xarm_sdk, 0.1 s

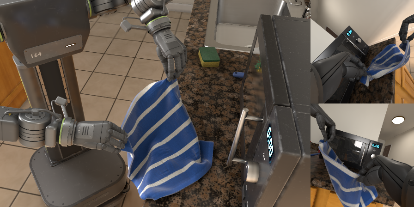R 578 8 1005, 12 71 -69, 70 43 57, 0, tips 13 34 105, 18 42 105, 3 39 106, -10 38 103, -23 40 91. L 514 189 1080, 19 0 -98, -98 1 -19, 0, tips 13 -40 105, 19 -49 105, 3 -46 106, -11 -41 102, -23 -43 92. Camera 1014 -197 1545, -61 42 -67, 55 83 2
right.set_servo_cartesian([578.0, 8.3, 1005.3, 140.7, -26.5, 141.8])
right.set_gripper_position(0)
right.move_thumb(12.9, 33.6, 104.6)
right.move_index(18.2, 41.8, 105.4)
right.move_middle(3.2, 39.2, 105.8)
right.move_ring(-10.4, 38.4, 102.5)
right.move_little(-22.9, 40.2, 91.2)
left.set_servo_cartesian([514.0, 189.1, 1080.0, -169.0, 0.1, -90.8])
left.set_gripper_position(0)
left.move_thumb(13.1, -39.6, 104.5)
left.move_index(19.3, -49.1, 104.8)
left.move_middle(3.1, -45.9, 106.3)
left.move_ring(-10.7, -41.4, 101.8)
left.move_little(-22.8, -42.8, 92.0)

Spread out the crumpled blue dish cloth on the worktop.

right.set_servo_cartesian([588.2, -4.6, 1051.6, 143.9, -19.9, 140.5])
right.set_gripper_position(6)
right.move_thumb(19.3, 74.6, 76.0)
right.move_index(14.5, 16.9, 90.8)
right.move_middle(4.9, 26.2, 97.6)
right.move_ring(-10.4, 39.2, 102.5)
right.move_little(-22.8, 40.6, 91.7)
left.set_servo_cartesian([485.5, 182.3, 1105.1, -168.0, -0.3, -92.7])
left.move_thumb(19.4, -80.6, 75.7)
left.move_index(16.3, -28.5, 94.8)
left.move_middle(4.3, -31.0, 98.3)
left.move_ring(-10.6, -42.2, 101.7)
